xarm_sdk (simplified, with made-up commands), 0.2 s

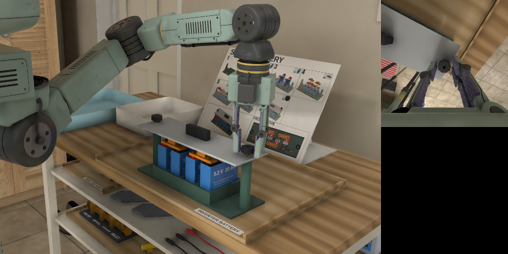R 585 -285 158, 0 0 -100, 42 -91 0, 34. Base. Camera -85 -820 471, 65 69 -31, 73 -68 2
arm.set_servo_cartesian([584.8, -285.3, 157.5, 180.0, 0.1, 25.0])
arm.set_gripper_position(241)
base.move(0.0, 0.0, 0.0)

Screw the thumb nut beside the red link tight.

arm.set_servo_cartesian([584.5, -285.3, 157.5, 180.0, 0.1, 45.8])
arm.set_gripper_position(149)
base.move(-0.1, 0.1, 0.0)
